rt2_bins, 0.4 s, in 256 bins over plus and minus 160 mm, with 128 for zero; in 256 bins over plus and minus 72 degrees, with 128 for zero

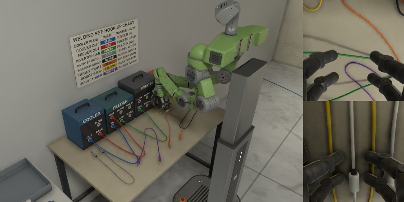R 551 -99 15, 1 0 -100, -100 4 -1, 28, tips 18 -22 147, 18 22 146, -18 22 146, -18 -22 147. L 438 96 171, 0 0 -100, -100 1 0, 44, tips 18 30 147, 18 -30 147, -18 -30 147, -18 30 147. Base. Camera -601 1341 1227, 56 -63 -53, -74 -67 1

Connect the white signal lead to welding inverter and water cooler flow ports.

0 128 129 125 124 128 129 211 128 131 128 128 125 128 128 126 128 128 132 128 128 128 128 128 128 128 165 128 128 128 128 128 128 128 128 128 128 128 128 128 128 128
